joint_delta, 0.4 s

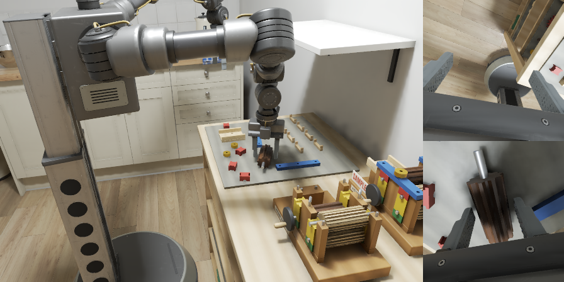R joints 97 26 -125 100 -57 1 -74, 513 -227 39, 0 0 -100, 83 -56 0, 57. L joints 119 34 -125 97 -70 21 149, 552 311 220, 0 0 -100, 0 -100 0, 110. Torso joints 738. Base. Camera 68 -1049 575, 27 85 -46, 95 -32 -5

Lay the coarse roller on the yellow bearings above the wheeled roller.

R496500499500503494499460 L500500500499500500499500 B500500500
